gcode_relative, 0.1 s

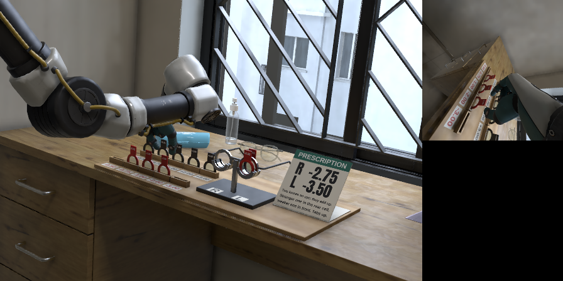R 578 -144 86, 43 2 -90, 3 100 3, 18, tips 15 24 124, 15 71 126, 6 43 74, -10 40 66, -22 38 59. Camera -420 -990 431, 79 57 -24, 60 -80 8

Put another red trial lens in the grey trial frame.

G91 G1 X0.9 Y-0.4 Z-4.9 A0.0 B0.0 C0.0 S10.4
M100 (thumb) 0.1 2.5 0.0
M100 (index) 0.0 -3.3 0.0
